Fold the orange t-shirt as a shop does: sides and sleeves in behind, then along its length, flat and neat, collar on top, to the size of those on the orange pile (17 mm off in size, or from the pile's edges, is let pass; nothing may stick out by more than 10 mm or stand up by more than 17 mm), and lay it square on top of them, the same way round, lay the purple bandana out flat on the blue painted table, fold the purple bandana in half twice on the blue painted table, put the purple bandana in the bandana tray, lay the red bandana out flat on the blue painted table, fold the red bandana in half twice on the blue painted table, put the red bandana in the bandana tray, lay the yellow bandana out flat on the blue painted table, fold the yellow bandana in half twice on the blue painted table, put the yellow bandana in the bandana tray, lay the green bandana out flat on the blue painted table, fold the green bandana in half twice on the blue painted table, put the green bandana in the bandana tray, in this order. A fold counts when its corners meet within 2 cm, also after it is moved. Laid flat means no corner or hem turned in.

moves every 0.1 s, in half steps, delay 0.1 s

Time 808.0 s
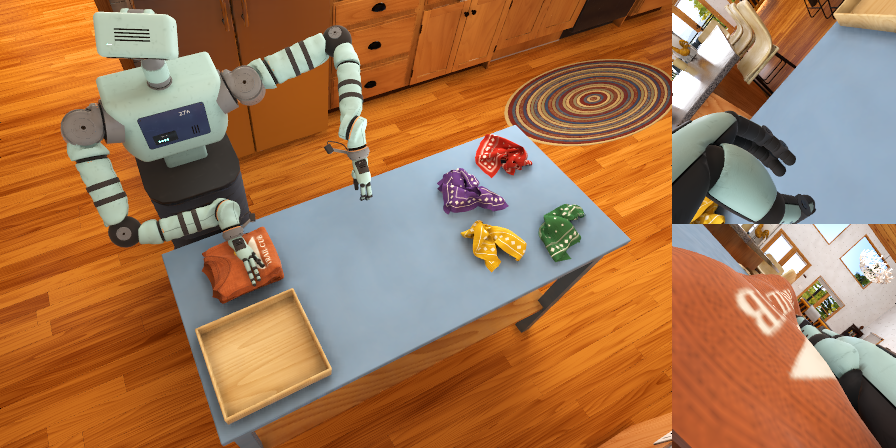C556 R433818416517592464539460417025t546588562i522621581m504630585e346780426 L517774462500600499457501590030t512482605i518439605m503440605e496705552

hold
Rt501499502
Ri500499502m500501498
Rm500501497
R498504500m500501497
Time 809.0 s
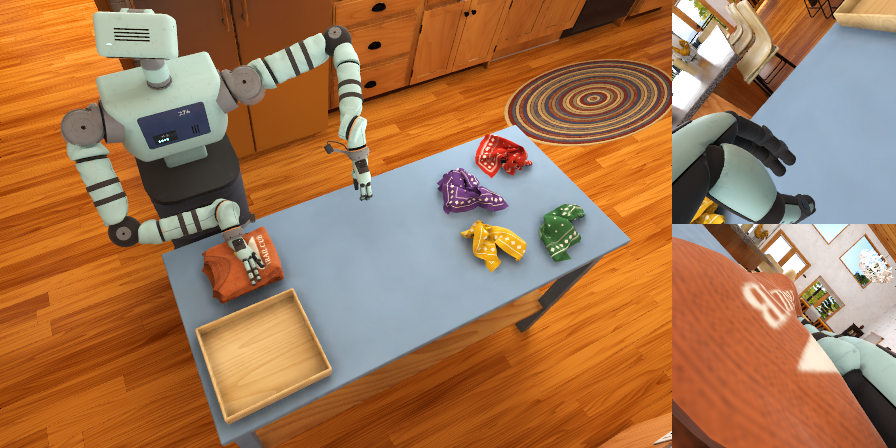C556 R433819416518592465539460417026t546588562i523622580m504631581e346780426 L517774462500600499457501590030t512482605i518439605m503440605e496705552

R496508500m500498504
Ri500497503m500498504
R496508500m500498503
R496510500t502497504m500498503
hold
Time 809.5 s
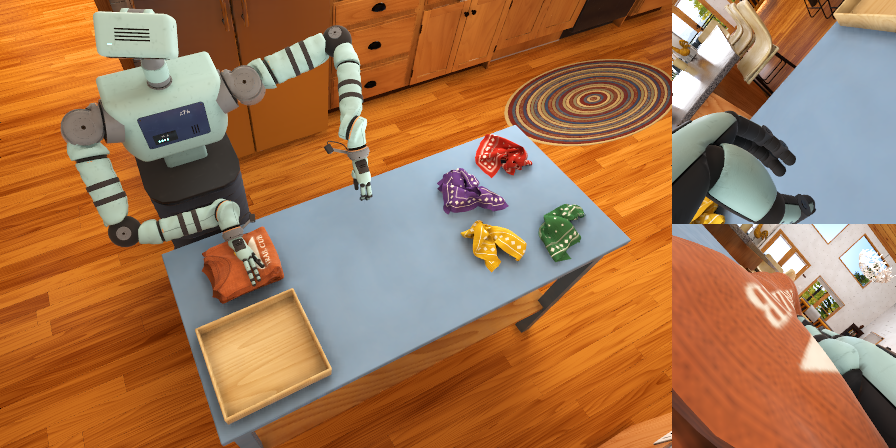C556 R433819416518592465539460417024t547588561i523621580m504629584e345780426 L517774462500600499457501590030t512482605i518439605m503440605e496705552

Ri499496504m500499503
Rm500500502
hold
Rm500499501
Ri499497504m499500500
Rt501497504m500500499
R496508500
Rt502496504
R496510500
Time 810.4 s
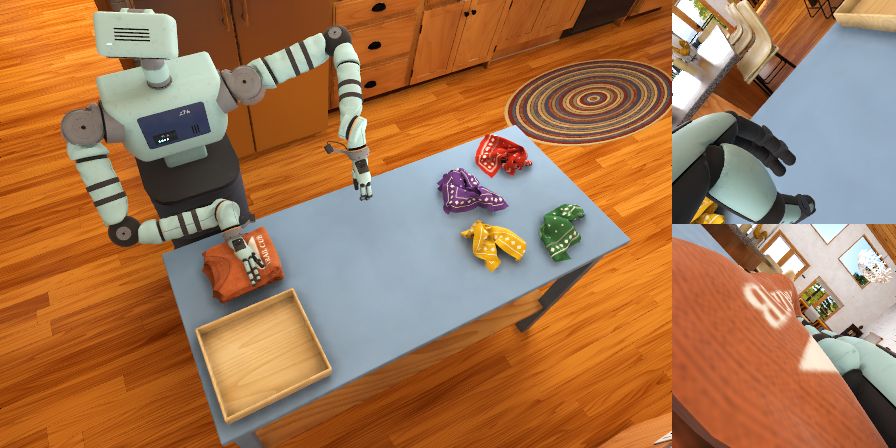C556 R433819416518592464538460417025t546587562i522621581m503630585e345781426 L517774462500600499457501590030t512482605i518439605m503440605e497705552

hold
Rm500500499
Rt502497504m500500498
Rm500500498
Rm500500498
Rm500500497
hold
Rm500501496
Ri499496504m500499498
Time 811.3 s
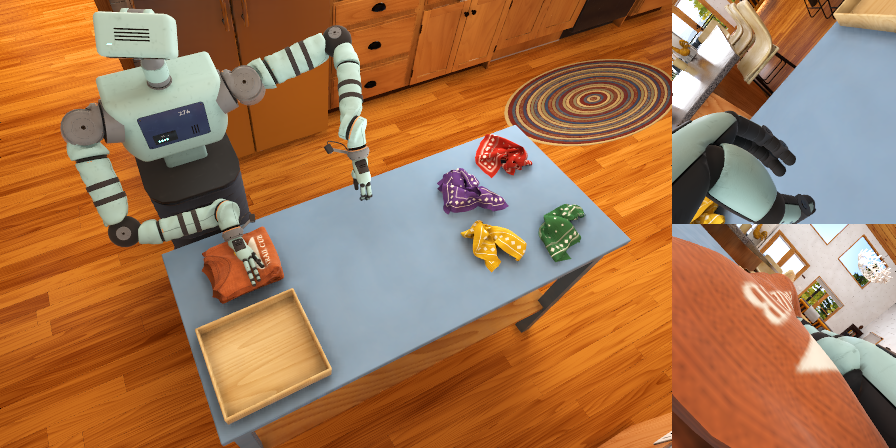C556 R433819416518592464538460417025t546587563i523621581m504629584e345780426 L517774462500600499457501590030t512482605i518439605m503440605e496705552

R498498500500500500500t502497503m500499502
R498500500500500502500m500498504
R496500500503500506500m500500503
R496492502m500498503
R496484502i500499502m500499501
